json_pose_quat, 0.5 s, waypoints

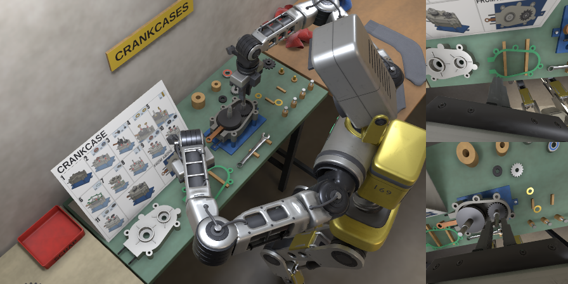R 429 -109 151, 0 0 -100, -19 -98 0, 19. L 408 246 131, 0 0 -100, -49 -87 0, 0. Base. Camera 40 769 1282, 28 -48 -83, -87 -50 0
{"right": {"position": [0.429, -0.109, 0.151], "rotation": [0.002, -0.995, 0.097, -0.002], "gripper": 0.019}, "left": {"position": [0.408, 0.246, 0.131], "rotation": [0.000, 0.967, -0.255, -0.002], "gripper": 0.000}, "base": [0.000, 0.000, 0.000]}

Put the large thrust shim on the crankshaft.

{"right": {"position": [0.397, -0.164, 0.157], "rotation": [0.000, -0.999, 0.035, 0.000], "gripper": 0.043}}
